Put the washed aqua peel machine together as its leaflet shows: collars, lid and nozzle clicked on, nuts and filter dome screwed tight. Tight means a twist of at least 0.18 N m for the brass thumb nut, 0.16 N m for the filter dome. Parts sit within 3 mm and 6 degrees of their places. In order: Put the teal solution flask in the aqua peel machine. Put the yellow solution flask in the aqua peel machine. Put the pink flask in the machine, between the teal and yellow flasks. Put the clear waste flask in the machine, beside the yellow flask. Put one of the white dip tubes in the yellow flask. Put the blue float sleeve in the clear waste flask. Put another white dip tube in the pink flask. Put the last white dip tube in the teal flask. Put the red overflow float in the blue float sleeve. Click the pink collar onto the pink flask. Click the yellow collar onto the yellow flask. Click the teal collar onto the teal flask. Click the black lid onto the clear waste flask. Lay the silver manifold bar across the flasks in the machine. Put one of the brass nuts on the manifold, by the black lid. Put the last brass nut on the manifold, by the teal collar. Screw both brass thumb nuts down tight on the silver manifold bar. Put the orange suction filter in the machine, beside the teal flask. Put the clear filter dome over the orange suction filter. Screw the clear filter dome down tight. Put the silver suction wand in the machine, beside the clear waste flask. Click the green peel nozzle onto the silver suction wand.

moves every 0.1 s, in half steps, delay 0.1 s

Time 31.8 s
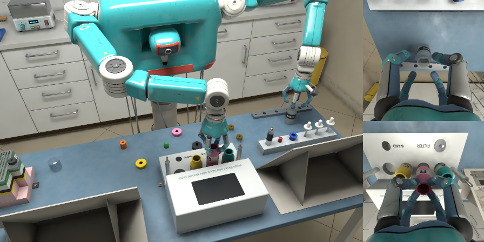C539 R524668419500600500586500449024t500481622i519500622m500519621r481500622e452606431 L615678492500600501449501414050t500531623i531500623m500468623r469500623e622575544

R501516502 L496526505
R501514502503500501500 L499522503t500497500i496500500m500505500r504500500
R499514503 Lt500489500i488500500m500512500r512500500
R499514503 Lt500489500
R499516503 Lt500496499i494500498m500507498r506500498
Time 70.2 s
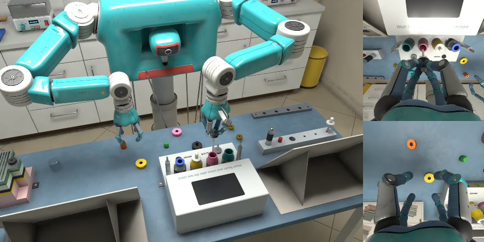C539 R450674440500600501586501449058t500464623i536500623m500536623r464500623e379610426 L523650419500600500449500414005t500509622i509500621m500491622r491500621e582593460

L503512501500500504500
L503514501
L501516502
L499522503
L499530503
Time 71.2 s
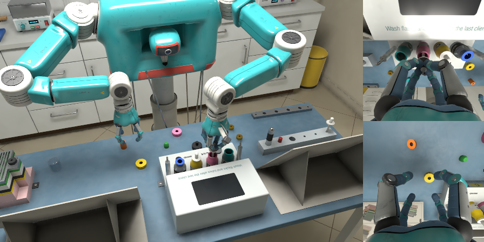C539 R450674440500600501586501449058t500464623i536500623m500536623r464500623e379609426 L524667419498600501449500414005t500509622i509500621m500491622r491500621e582602462

L499526503
L499512503
hold
hold
hold
L501498502
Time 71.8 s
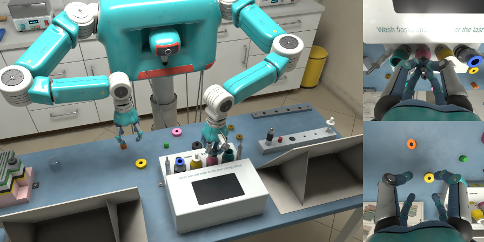C539 R450674440500600501586501449058t500464623i536500623m500536623r464500623e379609426 L523673419498600501449499414005t500509622i509500621m500491622r491500621e581605462

Lt500484490i474501481m500525483r525501481
Lt500494497i490500495m500509495r510500495
Lt500501500i501500500m500499500r499500500
Lt500502500i502500500m500498500r498500500
Lt500503499i503500499m500497499r497500499
Lt500504499i503500499m500497499r497500499
Lt500505500i506500500m500494500r494500500
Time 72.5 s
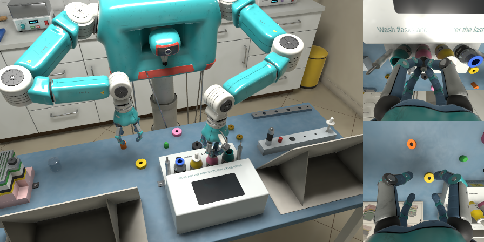C539 R450674440500600501586501449058t500464623i536500623m500536623r464500623e379610426 L524673419498600501449499414011t500512622i512500622m500488622r488500622e581605462

Lt500504501i505500501r495500502
L498494501t500503501i504500501m500496501
L498480501t500502501i502500501
L501462502t500504501i505500501m500496501r496500501
L507444505
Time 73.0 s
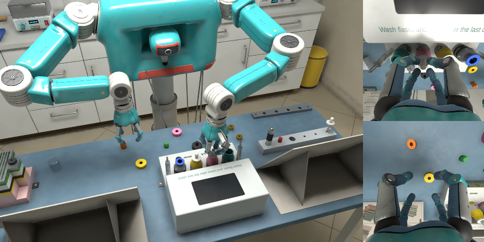C539 R450674440500600501586501449058t500464623i536500623m500536623r464500623e379610426 L523670419498600501449499414023t500518623i518500622m500482623r482500623e581605462

L516436510t500503500r497500500
L533452516m500498500
L552472522
L574486529
L591494536
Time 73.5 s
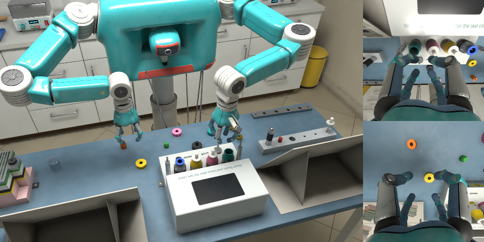C539 R450674440500600501586501449058t500464623i536500623m500536623r464500623e379609426 L533659423498600500449499414030t500522623i522500623m500479623r479500623e589598465

L598498541
L599500543
L601502542499500498500
L600506540
L598508541
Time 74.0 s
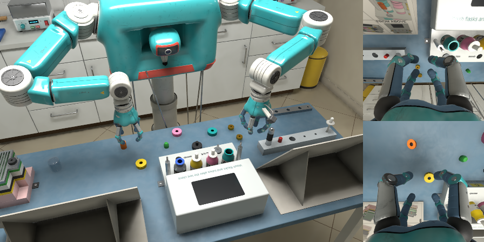C539 R450674440500600501586501449058t500464623i536500623m500536623r464500623e379609426 L560659434498600500449499414030t500522623i522500623m500478623r479500623e609595484

L598508541502500499500
L601510542
L601510542
L601510542
L600510540
